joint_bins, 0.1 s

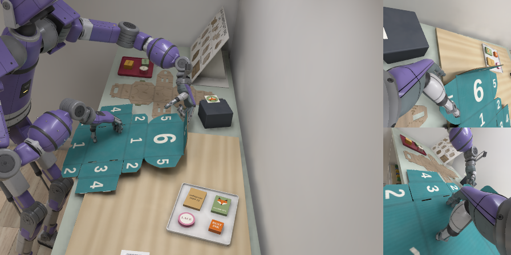R joints 58 33 -64 130 35 -64 16, 346 58 38, 8 15 -98, 44 88 17, 80, tips 15 -1 124, 21 94 126, 4 94 125, -12 95 122. L joints 85 58 -71 69 123 -57 36, 562 255 81, -21 -89 -42, -79 -10 60, 66, tips 15 8 124, 15 -102 125, 6 -43 74, -10 -40 66. Torso joints 444. Base. Camera 1029 -1081 1038, -23 78 -58, 93 36 10

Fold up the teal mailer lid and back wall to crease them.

128 128 128 128 128 128 128 212 128 128 128 128 128 128 128 128 128 128 128 128 126 124 130 125 132 125 123 175 128 128 128 128 128 128 128 128 128 128 128 128 128 128 128 128
